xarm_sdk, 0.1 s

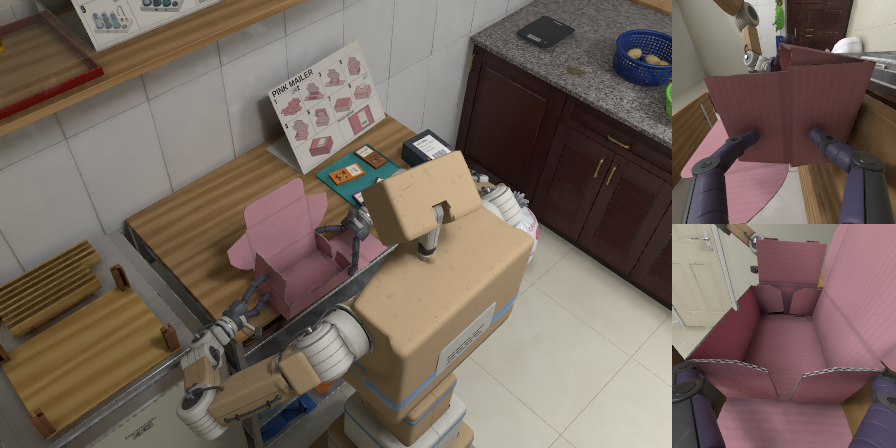R 398 -72 55, 3 93 -38, 100 -3 0, 126, tips 0 -91 135, 0 98 131. L 412 146 90, 22 -97 -7, -1 7 -100, 57, tips 0 37 145, 0 -37 147. Base. Camera -455 704 1484, 48 -46 -75, -69 -73 0
right.set_servo_cartesian([398.5, -71.9, 55.2, -179.3, -67.9, 87.5])
right.set_gripper_position(850)
right.move_thumb(0.0, -91.4, 134.9)
right.move_index(0.0, 98.0, 131.4)
left.set_servo_cartesian([412.5, 145.5, 89.5, -93.8, 0.3, -167.3])
left.set_gripper_position(386)
left.move_thumb(0.0, 37.3, 145.3)
left.move_index(0.0, -36.6, 146.6)
base.move(0.0, 0.0, 0.0)

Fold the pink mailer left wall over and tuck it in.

right.set_servo_cartesian([399.0, -66.6, 55.9, -180.0, -68.2, 87.2])
right.move_thumb(0.0, -89.2, 136.4)
right.move_index(0.0, 95.9, 133.0)
left.set_servo_cartesian([412.4, 144.0, 89.7, -93.7, 0.3, -167.4])
left.set_gripper_position(390)
left.move_thumb(0.0, 37.1, 145.3)
left.move_index(0.0, -37.3, 146.9)
base.move(0.0, 0.1, 0.0)
